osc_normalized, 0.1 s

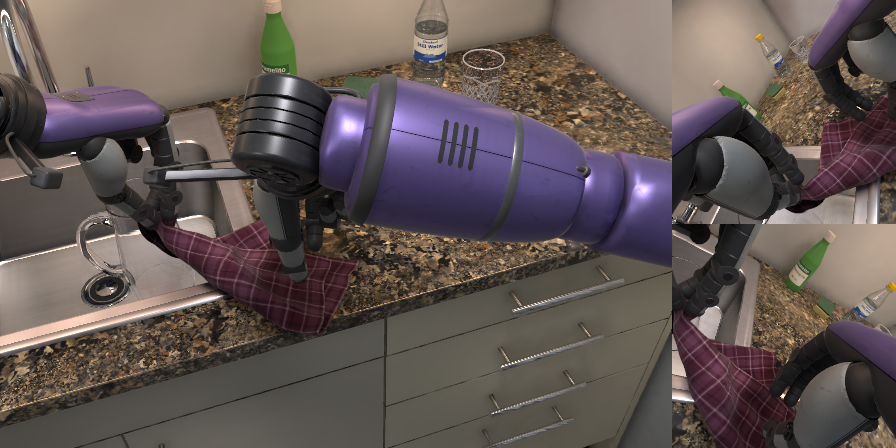R 781 136 59, -2 0 -100, 96 -29 -2, 36, tips 26 51 218, 42 113 219, 11 113 219, -17 70 115, -37 69 104. L 870 326 108, 10 -10 -99, -70 70 -14, 0, tips 26 -69 218, 42 -90 219, 11 -90 219, -18 -75 98, -39 -73 89. Camera 113 202 713, 73 -13 -67, -21 -98 -4

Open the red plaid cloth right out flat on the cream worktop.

[0.002, 0.000, -0.040, 0.000, 0.000, 0.000, 0.57, 0.000, 0.000, 0.000, 0.000, 0.000, 0.000, 0.000, 0.000, 0.000, 0.000, 0.000, 0.000, 0.000, 0.000, 0.000, 0.000, 0.000, 0.000, 0.000, 0.000, 0.000, 1.00, 0.000, 0.000, 0.000, 0.000, 0.000, 0.000, 0.000, 0.000, 0.000, 0.000, 0.000, 0.000, 0.000, 0.000, 0.000]
